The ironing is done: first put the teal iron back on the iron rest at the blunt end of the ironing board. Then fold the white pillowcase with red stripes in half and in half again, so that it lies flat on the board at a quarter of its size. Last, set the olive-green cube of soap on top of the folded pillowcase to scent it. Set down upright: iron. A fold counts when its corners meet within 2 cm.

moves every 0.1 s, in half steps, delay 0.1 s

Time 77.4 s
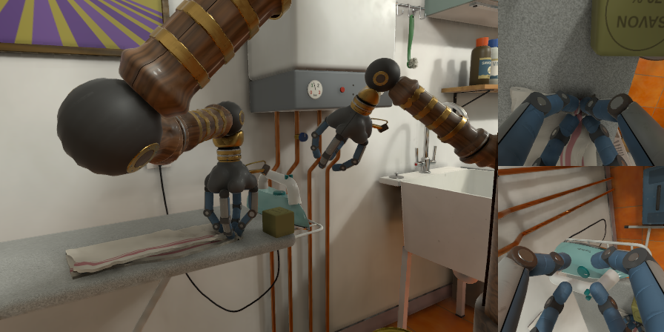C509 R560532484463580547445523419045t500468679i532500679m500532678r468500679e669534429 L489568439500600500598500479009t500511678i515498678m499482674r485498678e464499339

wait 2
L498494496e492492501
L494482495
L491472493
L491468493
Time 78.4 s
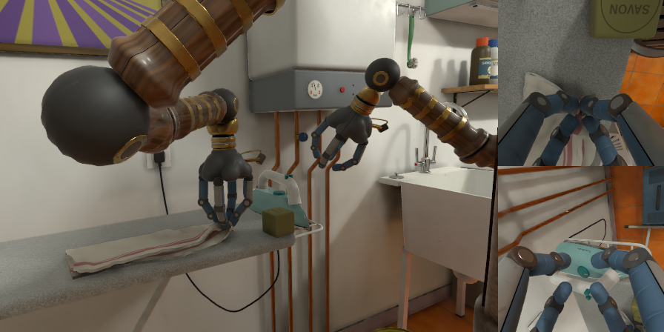C509 R560531484463580547445523419045t500468679i532500679m500532678r468500679e669534429 L486561438500600500598500479009t500511678i515498678m499482674r485498678e461496337

hold
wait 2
L487490493502500496500
L472478483507502491500
L455466473512506483500
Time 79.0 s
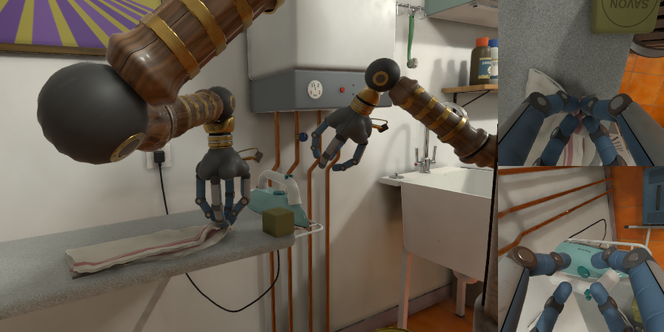C509 R560532484463580547445523419045t500468679i532500679m500532678r468500679e669534429 L484559437502600501598498479009t500511678i515498678m499482674r485498678e461495336

L441460466516508480500
L432462463516508478500
L430468462517508476500e509472435
L428476462517508476500
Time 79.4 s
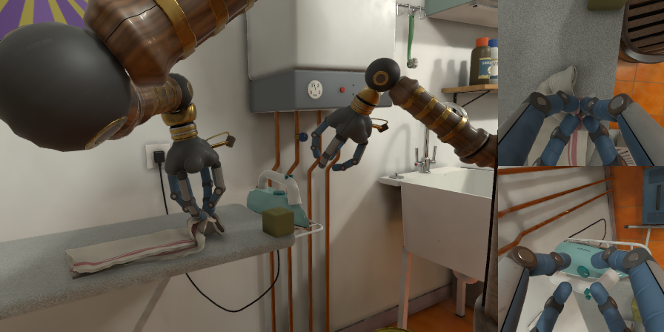C509 R560531484463580547445523419045t500468679i532500679m500532678r468500679e669534429 L471551430519598512595485472009t500511678i515498678m499483673r485499678e463490320

L426482460517508476500
L426490458516508478500
L424496458516508478500
L424504460516508478500
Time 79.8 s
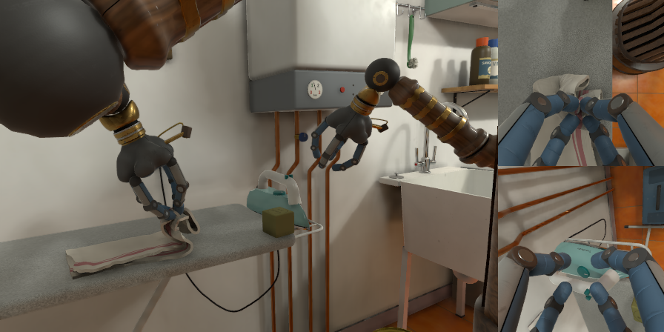C509 R560532484463580547445523419045t500468679i532500679m500532678r468500679e669534429 L455548422537590522589472464008t500511678i515498678m499483673r485499678e465486309

L426510460516508478500
L428516460516508478500e488496517
L428520460514508477500
L437520465514506481500m501528480
